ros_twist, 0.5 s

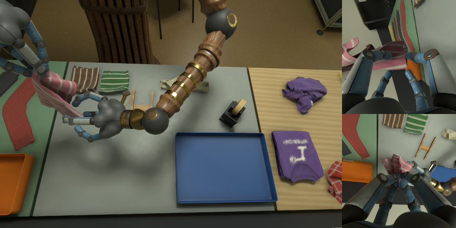R 601 -57 379, 11 10 -99, 53 84 14, 2, tips 0 -10 180, 13 2 182, 0 12 180, -10 -2 183. L 663 -8 200, -16 -94 -32, -48 35 -80, 62, tips 0 41 179, 41 0 179, 0 -41 179, -41 0 179. Base. Camera 890 266 800, -37 7 -93, 1 100 7

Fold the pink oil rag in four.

right_twist: {linear: {x: 0.000, y: 0.000, z: 0.000}, angular: {x: 0.00, y: 0.00, z: 0.00}}
right_gripper: {position: 0.000}
right_thumb: {thumb_x: 0.000, thumb_y: 0.000, thumb_z: 0.000}
right_index: {index_x: 0.000, index_y: 0.000, index_z: 0.000}
right_middle: {middle_x: 0.000, middle_y: 0.000, middle_z: 0.000}
right_ring: {ring_x: 0.000, ring_y: 0.000, ring_z: 0.000}
left_twist: {linear: {x: 0.000, y: 0.000, z: 0.000}, angular: {x: 0.00, y: 0.00, z: 0.00}}
left_gripper: {position: 0.043}
left_thumb: {thumb_x: 0.000, thumb_y: -0.019, thumb_z: 0.000}
left_index: {index_x: -0.018, index_y: 0.000, index_z: 0.000}
left_middle: {middle_x: 0.000, middle_y: 0.021, middle_z: 0.000}
left_ring: {ring_x: 0.018, ring_y: 0.000, ring_z: 0.000}
cmd_vel: {linear: {x: 0.000, y: 0.000}, angular: {z: 0.000}}
